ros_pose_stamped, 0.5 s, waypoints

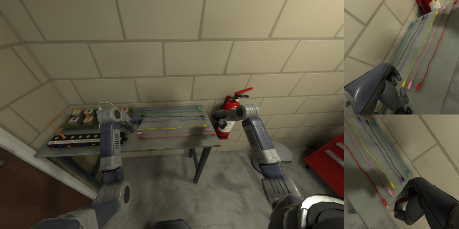R 584 -330 109, 8 -12 -99, 95 32 4, 10, tips 18 29 107, 18 65 108, 6 43 74, -10 40 65, -22 39 60. L 597 167 107, 10 10 -99, -85 52 -3, 10, tips 17 -29 107, 17 -65 108, 6 -43 74, -10 -40 66, -22 -39 59. Base. Camera 118 -8 626, 75 -6 -66, -8 -100 0
right_pose: {position: {x: 0.5839, y: -0.3303, z: 0.1087}, orientation: {x: 0.583, y: 0.809, z: -0.026, w: 0.066}}
right_gripper: {position: 0.0101}
right_thumb: {thumb_x: 0.0178, thumb_y: 0.0289, thumb_z: 0.1067}
right_index: {index_x: 0.0179, index_y: 0.0649, index_z: 0.1076}
right_middle: {middle_x: 0.0064, middle_y: 0.0432, middle_z: 0.0738}
right_ring: {ring_x: -0.0096, ring_y: 0.0398, ring_z: 0.0655}
right_little: {little_x: -0.0217, little_y: 0.0389, little_z: 0.0599}
left_pose: {position: {x: 0.5965, y: 0.1674, z: 0.1073}, orientation: {x: -0.488, y: 0.870, z: 0.021, w: 0.068}}
left_gripper: {position: 0.0100}
left_thumb: {thumb_x: 0.0175, thumb_y: -0.0291, thumb_z: 0.1067}
left_index: {index_x: 0.0174, index_y: -0.0648, index_z: 0.1081}
left_middle: {middle_x: 0.0065, middle_y: -0.0434, middle_z: 0.0738}
left_ring: {ring_x: -0.0097, ring_y: -0.0404, ring_z: 0.0657}
left_little: {little_x: -0.0216, little_y: -0.0390, little_z: 0.0594}
base: {forward: 0.0000, left: 0.0000, turn_left: 0.000}

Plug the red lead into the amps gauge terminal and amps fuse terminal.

right_pose: {position: {x: 0.5803, y: -0.3357, z: 0.0225}, orientation: {x: 0.583, y: 0.809, z: -0.026, w: 0.066}}
right_thumb: {thumb_x: 0.0179, thumb_y: 0.0284, thumb_z: 0.1060}
right_index: {index_x: 0.0174, index_y: 0.0656, index_z: 0.1081}
right_middle: {middle_x: 0.0064, middle_y: 0.0434, middle_z: 0.0732}
right_little: {little_x: -0.0215, little_y: 0.0389, little_z: 0.0600}
left_pose: {position: {x: 0.5951, y: 0.1663, z: 0.0215}, orientation: {x: -0.472, y: 0.879, z: 0.017, w: 0.069}}
left_gripper: {position: 0.0099}
left_thumb: {thumb_x: 0.0169, thumb_y: -0.0284, thumb_z: 0.1062}
left_index: {index_x: 0.0173, index_y: -0.0645, index_z: 0.1081}
left_middle: {middle_x: 0.0065, middle_y: -0.0434, middle_z: 0.0740}
left_ring: {ring_x: -0.0097, ring_y: -0.0403, ring_z: 0.0658}
left_little: {little_x: -0.0206, little_y: -0.0386, little_z: 0.0594}
base: {forward: 0.0000, left: 0.0002, turn_left: 0.000}
